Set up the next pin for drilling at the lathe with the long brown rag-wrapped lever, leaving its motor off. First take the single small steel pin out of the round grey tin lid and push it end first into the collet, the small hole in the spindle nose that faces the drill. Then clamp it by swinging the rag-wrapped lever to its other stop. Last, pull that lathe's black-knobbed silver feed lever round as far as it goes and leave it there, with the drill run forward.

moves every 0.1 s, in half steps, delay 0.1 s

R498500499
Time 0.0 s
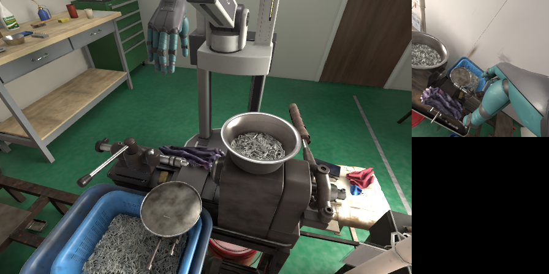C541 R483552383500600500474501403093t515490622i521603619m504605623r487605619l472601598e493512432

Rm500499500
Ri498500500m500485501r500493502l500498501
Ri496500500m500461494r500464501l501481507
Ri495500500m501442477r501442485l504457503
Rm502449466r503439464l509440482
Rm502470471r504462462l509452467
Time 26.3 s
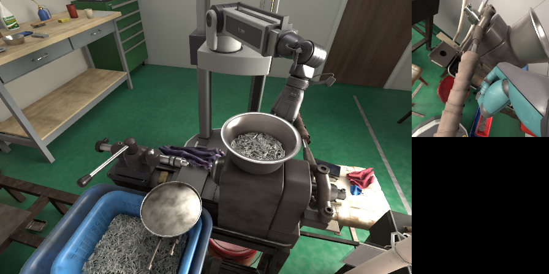C541 R565613392497597526457522413000t521545580i518550619m506537587r491531578l480532571e564557427

R534502489486500495500
R534500489486500495500
R536500490487500494500
R534502489489500495500
R532502488491500496500
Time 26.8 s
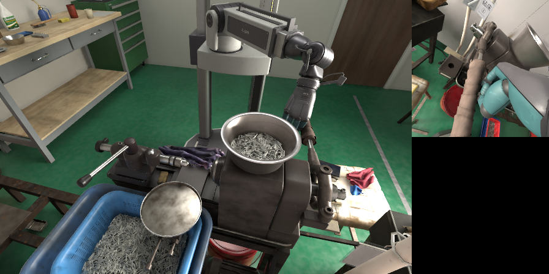C541 R576613389502599512458512410000t521545580i518550619m506537587r491531578l480532571e571559431

R530502489t500501499
R527502489
R521502490i499505502
R517502492i500499500
Ri500499500
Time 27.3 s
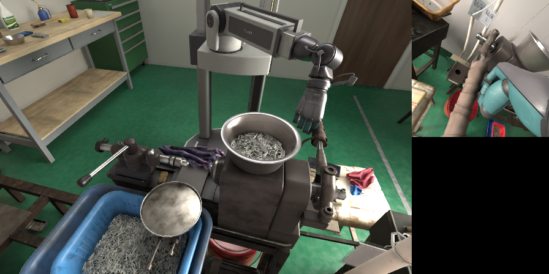C541 R584614387503600508458509410000t521545580i518551619m506537587r491531578l480532571e577560430

hold
R498498499
Ri500498499
R496498499
R476488503503500502500i500498499
R453476509508500503500i500501500
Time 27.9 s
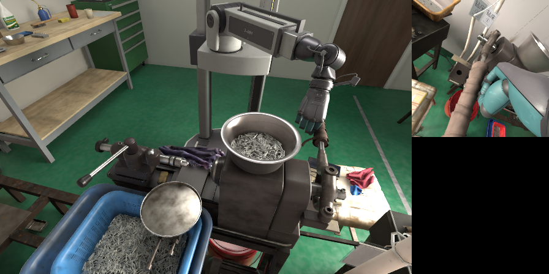C541 R585613387503600508458509410000t521545580i518550619m506537587r491531578l480532571e578560430

R426468513515498503500i500500501
R407468516524496504500
R397472517528494505500
R393478515529492503500
R392480513529492503500
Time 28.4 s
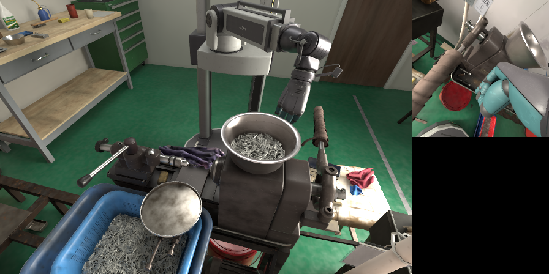C541 R565606391500597524460522411000t521545580i518550619m506537587r491531578l480532571e562552428

R391480511527492504500
R391478503519492501500
R391476493509490497500
R391474486503490492500
R391474482497490491500
